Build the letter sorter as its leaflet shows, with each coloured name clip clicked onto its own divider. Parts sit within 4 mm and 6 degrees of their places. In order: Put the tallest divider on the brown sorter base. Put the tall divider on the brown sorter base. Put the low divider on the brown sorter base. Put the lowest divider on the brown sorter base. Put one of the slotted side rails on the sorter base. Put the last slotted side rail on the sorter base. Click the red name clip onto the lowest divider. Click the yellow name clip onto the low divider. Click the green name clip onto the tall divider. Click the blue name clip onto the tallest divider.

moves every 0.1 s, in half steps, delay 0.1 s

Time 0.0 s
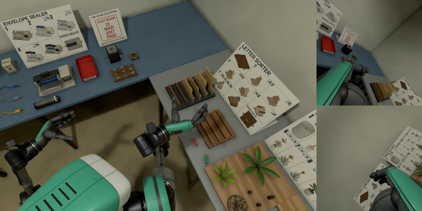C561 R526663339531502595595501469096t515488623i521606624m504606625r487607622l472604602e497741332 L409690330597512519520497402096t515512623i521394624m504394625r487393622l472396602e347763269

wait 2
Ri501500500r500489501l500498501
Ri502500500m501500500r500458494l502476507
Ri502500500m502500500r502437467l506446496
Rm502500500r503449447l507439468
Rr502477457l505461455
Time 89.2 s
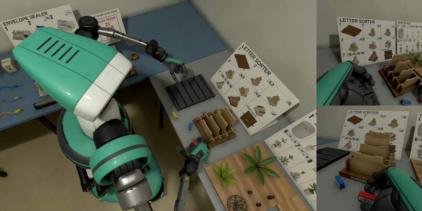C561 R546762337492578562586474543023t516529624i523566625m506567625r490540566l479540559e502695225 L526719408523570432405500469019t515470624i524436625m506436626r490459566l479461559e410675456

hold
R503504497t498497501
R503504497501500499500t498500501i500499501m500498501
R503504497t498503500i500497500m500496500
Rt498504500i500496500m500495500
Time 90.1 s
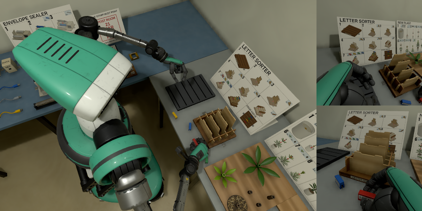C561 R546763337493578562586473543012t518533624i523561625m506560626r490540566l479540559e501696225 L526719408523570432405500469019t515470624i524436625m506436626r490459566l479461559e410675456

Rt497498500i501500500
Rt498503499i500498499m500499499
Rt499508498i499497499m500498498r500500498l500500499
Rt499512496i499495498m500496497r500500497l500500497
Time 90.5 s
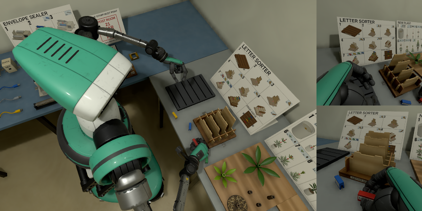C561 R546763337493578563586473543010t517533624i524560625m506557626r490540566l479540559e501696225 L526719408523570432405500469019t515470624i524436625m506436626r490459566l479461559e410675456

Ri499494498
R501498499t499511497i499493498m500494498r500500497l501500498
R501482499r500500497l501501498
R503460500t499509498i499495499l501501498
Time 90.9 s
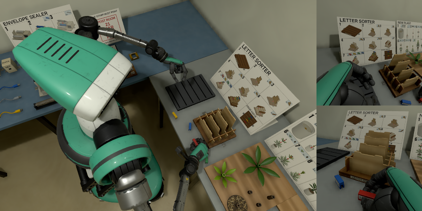C561 R546763337493578562586473543008t517535624i524559625m507557625r490540563l479540556e501696225 L526719408523570432405500469019t515470624i524436625m506436626r490459566l479461559e410675456

R508436509t500508498i499497499m499496498r500500497l500500498
R516422518499502501500l500500498
R524410527t501509497r500501497l500500498
R532408533500504503500t501511497i500496499m500496498l500501498
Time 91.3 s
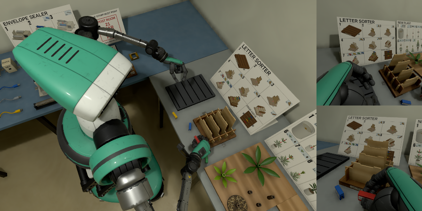C561 R548752338493578562586474543009t517534625i523559625m506557625r490540559l479540554e506687225 L526719408523570432405500469019t515470624i524436625m506436626r490459566l479461559e410675456

R545424546500504503500t501512496i500495498m500495498r500501498l500501498
R550448555500506503500t501510497r500501498
R544482552500504503500t500508497i499496498m500496498r500501499
R534508537t501509497i499496499r500502499
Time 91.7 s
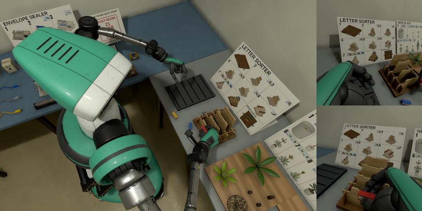C561 R556737347494578562588475540008t517535624i524559625m506557625r490541557l478541551e512686228 L526719408523570432405500469019t515470624i524436625m506436626r490459566l479461559e410675456

R520516519t501511497i499495499m500495498
Rt501512496
Rt500508498i499496499m499496499
hold
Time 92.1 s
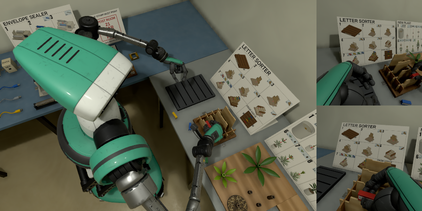C561 R561739352494578562589476539008t517535624i524559625m507557625r490543556l478541551e515693233 L526719408523570432405500469019t515470624i524436625m506436626r490459566l479461559e410675456

hold
R499504499501502501500t501509497
R499506499503502503500
R499508499
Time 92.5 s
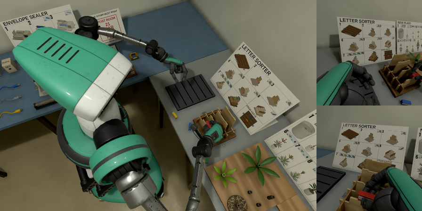C561 R560739352494578563589476538008t517534624i524559626m506557626r490543556l478541551e514693233 L526719408523570432405500469019t515470624i524436625m506436626r490459566l479461559e410675456

R500506500
R500508500
R500510500
R499512499
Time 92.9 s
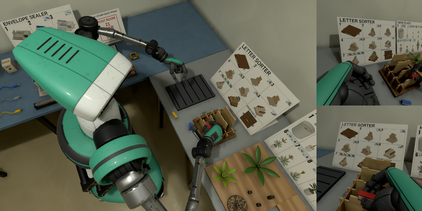C561 R561740352494577563589476538008t517534624i524559626m506557626r490543556l478541551e514694233 L526719408523570432405500469019t515470624i524436625m506436626r490459566l479461559e410675456

R499512499
R500512500
R500510500
R500508500
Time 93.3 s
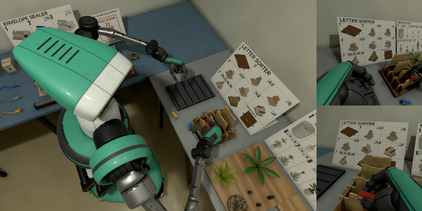C561 R560743352493577563589476538008t517534624i524559626m506557626r490543556l478541551e514695233 L526719408523570432405500469019t515470624i524436625m506436626r490459566l479461559e410675456

hold
hold
hold
R500508500t501515495i499493497m500494497r500500501l500500501
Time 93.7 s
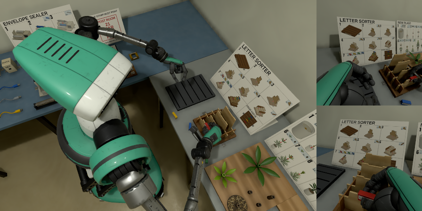C561 R560744352493577563589476538008t517535624i524559626m506557626r490543556l478541551e514696234 L526719408523570432405500469019t515470624i524436625m506436626r490459566l479461559e410675456

R500516500t502523491i498489496m500490495
R499524499t502525489i498487495m500488494
R497530500t502527488i497485494m499487493r499500499l500500499
R500536500t501529486i497482493m498485492
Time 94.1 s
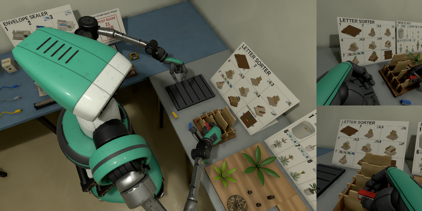C561 R560745352494577564589475538006t519537623i524560625m507557625r490543557l478541552e513697234 L525719408523570432405500469019t515470624i524436625m506436626r490459566l479461559e410675456

R500540500t500532484i496481492m498483491
R499538499
R499536499
Rt498527486
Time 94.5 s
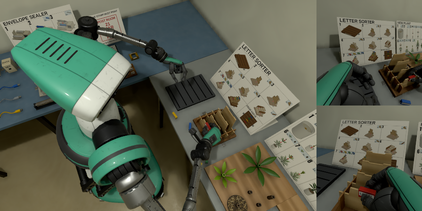C561 R560746352494576565589474538003t522542621i523563626m501557625r489543556l478541551e513698234 L525719408523570432405500469019t515470624i524436625m506436626r490459566l479461559e410675456

hold
hold
R501520501
R501510501e503498503
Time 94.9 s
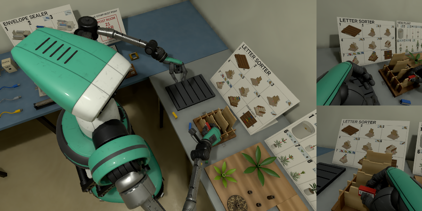C561 R560747351494577564588474539002t523543621i522563626m500556625r489543556l478541551e513698234 L525719408523570432405500469019t515470624i524436625m506436626r490459566l479461559e410675456

R501500501e504494502
R501492501e504492499
R501492501
hold
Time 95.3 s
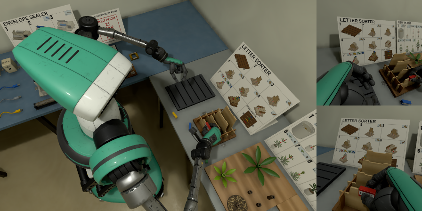C561 R560746352493577563589476539003t522542621i522563626m500557626r489543556l478541551e514696234 L526719408523570432405500469019t515470624i524436625m506436626r490459566l479461559e410675456

R500496500
hold
hold
R499502499
R497504497t499520490i499483494m505486492
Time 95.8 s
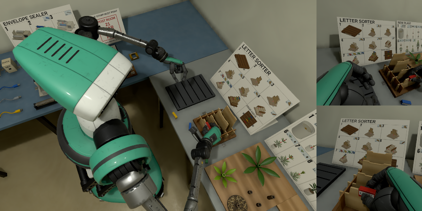C561 R560745352493577563589476539003t522542621i522563626m500557626r489543556l478541551e514696234 L526719408523570432405500469019t515470624i524436625m506436626r490459566l479461559e410675456

R497504497500502500500t499507498i500494499m502495498
Rt500499500i500501500m499500500
Rt499499500i499501500m498500500
Rt499498499i499501499m499501499
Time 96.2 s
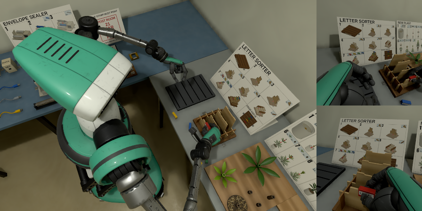C561 R560746351493577564589476538006t522541622i523565627m500559627r489543556l478541551e513696234 L526719408523570432405500469019t515470624i524436625m506436626r490459566l479461559e410675456

Rt500498500i499502500m499502499
Rt498496501i500501500m501503499r500499502l500500501
Rt498496501m501503499
R499496499t498498501i501498500l500500501
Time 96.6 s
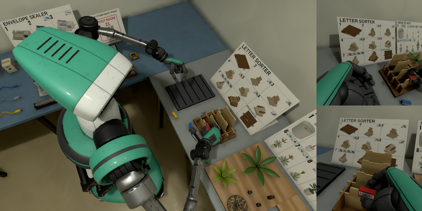C561 R560746351494577564590476538012t521538622i522567627m499561626r489542557l477541551e513696234 L526719408523570432405500469019t515470624i524436625m506436626r490459566l479461559e410675456

R496476498m501502499r500500501l501500501
R487454501t499496501i500502500m501505500r500500502l501500501
R465446513499496499500t497493501i500502499m504506500l501498504
R441454527499494499500t497493501i501502499m504503500r500500502l501498504
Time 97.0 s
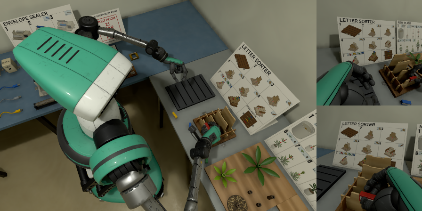C561 R557739352493577563589476538019t519533623i522567626m502567625r490542559l478541553e514693232 L526719408523570432405500469019t515470624i524436625m506436626r490459566l479461559e410675456

R420472540500492497500t497495501i501500499m504500500r500500502l500500503
R410490550500490497500t498497501r500500502l500500503
R408518554499488499500r500500502
R414538551499490499500t499499500m501500500r500500502e488564535
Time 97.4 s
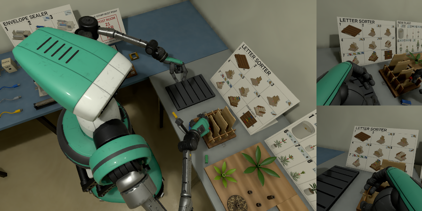C561 R540737361491578562586475544024t516527625i523567625m505567625r490542562l478540558e513700236 L526719408523570432405500469019t515470624i524436625m506436626r490459566l479461559e410675456

R420558546500490497500r500500502l501500501e480566534
R429566541500492497500r500500502l501500501
R440562533500492500500
R455546525500494500500r500499501l500500501
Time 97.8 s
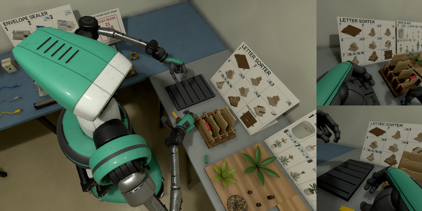C561 R527747369489578562583474548025t515527624i523567625m506567625r490542564l479540559e509710241 L526719408523570432405500469019t515470624i524436625m506436626r490459566l479461559e410675456

R475524514
Rr500499501
R500500500
Rr500499501
hold
R500508506
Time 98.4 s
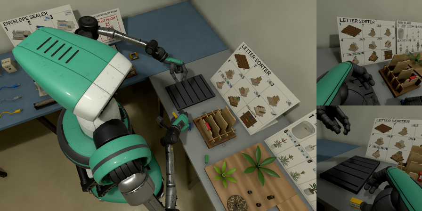C561 R522752371487578562582474550025t515527624i523567625m506567625r490541565l478539560e506716244 L526719408523570432405500469019t515470624i524436625m506436626r490459566l479461559e410675456

R499522514
R496534520500498500500
R495536521
R491534519
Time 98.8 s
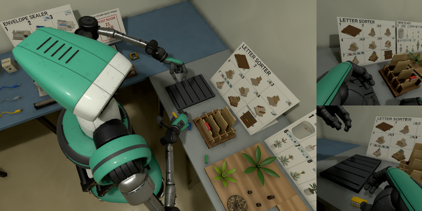C561 R522756373487578561582474550025t515527624i523567625m506567625r490540566l478540560e505719246 L526719408523570432405500469019t515470624i524436625m506436626r490459566l479461559e410675456

R489534518
R491526514
R495512507
hold
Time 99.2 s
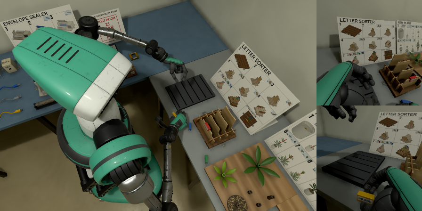C561 R520762377487578562582474551024t516528624i523567625m506567625r490540566l478540560e502723250 L526719408523570432405500469019t515470624i524436625m506436626r490459566l479461559e410675456

hold
Rt498497501
Rt498500501i500498500m500497500
Rt498503500i500495500m500495500
Rt499504500m500495500
Rt499504500i500495500m500495500
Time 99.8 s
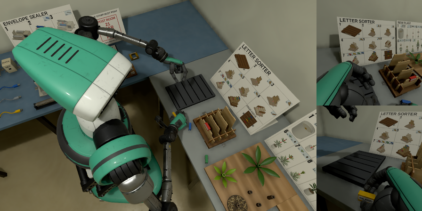C561 R520762377487578561582474551020t516530624i523565625m506564625r490540566l478540560e502723250 L526719408523570432405500469019t515470624i524436625m506436626r490459566l479461559e410675456

Rt498503500i500495500m500495500
Rt498503500i500495500m500495500
Rt498499500m500495500
Ri500500499m500494500
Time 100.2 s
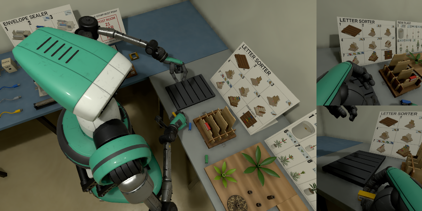C561 R520762377487578561582474551010t517533625i524559626m506558626r490540566l478540560e502723251 L526719408523570432405500469019t515470624i524436625m506436626r490459566l479461559e410675456

Rt499504499i500497499m500498499
Rt499509498i499496499m500498498r500501498l501500498
R500498500t500513496i499494498m500497497r500500497
R501480499l501500497
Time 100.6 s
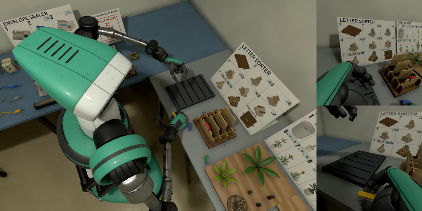C561 R520763377487578561582474551009t517533624i524559625m506557626r490540566l478540559e502723251 L526719408523570432405500469019t515470624i524436625m506436626r490459566l479461559e410675456

R506456497t500508498i499495499r500500497e520482492
R525434488500502500500r500500497l501500498e535468485
R545424478500504500500l501500498e544454477
R564418469500506500500t501509497r500500497l500500498
